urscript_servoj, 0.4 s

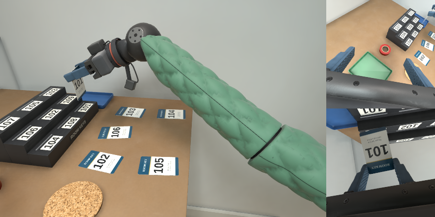R joints 22 -9 0 92 29 -57 137, 943 -48 146, 77 51 -39, -58 81 -9, 53. L joints 49 70 -67 122 39 -38 -142, 745 320 211, 71 -34 -62, -46 -89 -4, 110. Torso joints 776. Camera 410 195 338, 58 -64 -50, -75 -67 -1
servoj([0.3822, -0.1545, 0.0017, 1.6061, 0.5068, -0.9916, 2.3905]) # right
rq_move(131) # right
servoj([0.8630, 1.2267, -1.1755, 2.1216, 0.6776, -0.6698, -2.4723]) # left
rq_move(0) # left
set_torso([0.776])

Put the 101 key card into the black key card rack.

servoj([0.3914, -0.1380, -0.0237, 1.5726, 0.5135, -0.9497, 2.5024]) # right
rq_move(138) # right
